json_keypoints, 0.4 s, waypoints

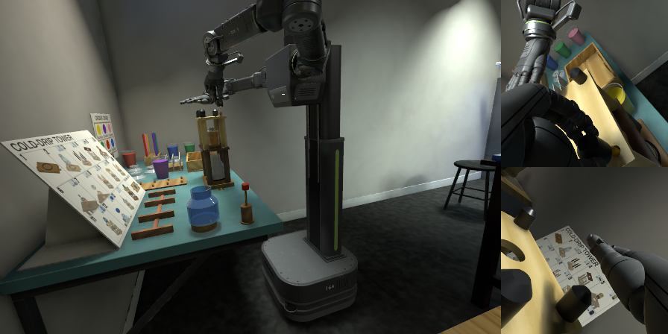R 492 -55 1035, 34 33 -88, 63 62 47, 25, tips 47 87 62, 23 121 81, 4 129 86, -15 122 82, -33 103 71. L 420 116 1080, 0 1 -100, -7 100 1, 16, tips 13 -24 104, 20 -53 105, 5 -53 105, -9 -36 47, -18 -35 43. Base. Camera 569 1002 1032, -27 -93 -24, -95 29 -7
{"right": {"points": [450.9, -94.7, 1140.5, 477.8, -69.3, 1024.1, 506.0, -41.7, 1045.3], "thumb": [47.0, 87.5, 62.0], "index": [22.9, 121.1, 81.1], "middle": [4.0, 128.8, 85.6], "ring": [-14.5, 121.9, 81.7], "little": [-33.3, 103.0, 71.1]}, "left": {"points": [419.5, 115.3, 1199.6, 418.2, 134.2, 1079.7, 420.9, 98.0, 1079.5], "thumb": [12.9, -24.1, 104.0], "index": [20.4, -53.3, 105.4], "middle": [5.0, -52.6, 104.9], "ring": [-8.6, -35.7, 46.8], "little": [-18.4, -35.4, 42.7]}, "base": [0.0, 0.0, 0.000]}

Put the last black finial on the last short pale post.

{"right": {"points": [451.0, -94.5, 1140.5, 477.7, -69.2, 1024.1, 506.0, -41.5, 1045.3], "thumb": [47.0, 87.4, 62.7], "index": [23.1, 122.2, 80.1], "middle": [3.9, 129.3, 85.2], "ring": [-14.5, 121.9, 81.6]}, "left": {"points": [419.9, 101.0, 1194.0, 419.1, 111.5, 1074.0, 420.8, 90.2, 1074.0], "thumb": [14.8, -40.7, 98.2], "index": [18.7, -43.7, 102.3], "middle": [4.6, -45.0, 101.0], "ring": [-8.9, -35.0, 47.4], "little": [-18.1, -35.5, 42.8]}, "base": [0.0, 0.2, 0.000]}
